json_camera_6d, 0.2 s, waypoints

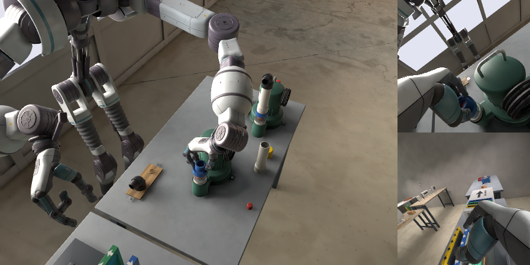R -297 190 811, 69 69 23, -42 64 -65, 35, tips 21 20 153, 22 96 155, 9 55 93. L 11 121 1241, -2 73 69, 86 36 -36, 32, tips 23 -34 153, 34 -84 154, 9 -87 154. Base. Camera 1125, 1 -72 -70
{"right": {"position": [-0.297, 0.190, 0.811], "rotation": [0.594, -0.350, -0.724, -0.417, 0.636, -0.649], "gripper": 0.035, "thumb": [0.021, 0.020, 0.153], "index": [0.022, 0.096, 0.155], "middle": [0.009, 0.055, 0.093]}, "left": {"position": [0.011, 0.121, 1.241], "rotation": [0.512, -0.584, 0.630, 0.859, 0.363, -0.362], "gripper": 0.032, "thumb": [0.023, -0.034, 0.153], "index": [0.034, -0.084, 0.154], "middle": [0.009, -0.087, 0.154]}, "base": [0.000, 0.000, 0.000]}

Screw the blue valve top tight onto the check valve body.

{"right": {"position": [-0.297, 0.190, 0.811], "rotation": [0.593, -0.351, -0.724, -0.415, 0.637, -0.649], "gripper": 0.035, "thumb": [0.022, 0.020, 0.153], "index": [0.022, 0.096, 0.155], "middle": [0.009, 0.054, 0.093]}, "left": {"position": [0.009, 0.121, 1.241], "rotation": [0.874, -0.331, 0.357, 0.486, 0.610, -0.626], "gripper": 0.017, "thumb": [0.023, -0.057, 0.146], "index": [0.032, -0.073, 0.151], "middle": [0.008, -0.077, 0.151]}, "base": [0.000, 0.000, 0.000]}
